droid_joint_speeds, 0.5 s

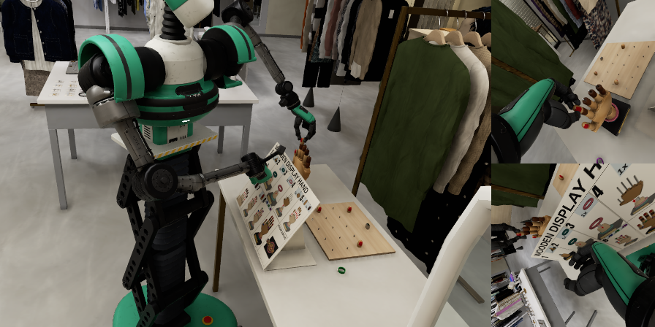R joints 34 -1 -86 84 75 -46 85, 116 306 248, -80 60 -8, 39 41 -83, 28, tips 15 25 124, 21 69 125, 4 68 125, -12 69 122, -28 71 109. L joints 62 139 -118 117 136 -1 -45, 99 596 259, 4 2 -100, -88 -47 -4, 8, tips 14 -34 124, 25 -58 126, 6 -57 125, -10 -41 58, -22 -41 52. Torso joints 452. Base. Camera 909 -697 937, -57 67 -48, 72 69 10

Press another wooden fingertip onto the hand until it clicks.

[0.00, 0.00, 0.00, 0.00, 0.00, 0.00, 0.00, 0.71, 0.000, 0.000, 0.000, 0.000, 0.000, 0.000, 0.000, 0.000, 0.000, 0.000, 0.000, 0.000, 0.000, 0.000, 0.000, 0.00, 0.00, 0.00, 0.00, 0.00, 0.00, 0.00, 0.83, -0.001, 0.011, 0.001, 0.000, -0.012, 0.001, 0.000, -0.011, 0.001, 0.000, 0.000, 0.003, 0.000, 0.001, 0.002, 0.000, 0.000, 0.000, 0.000]
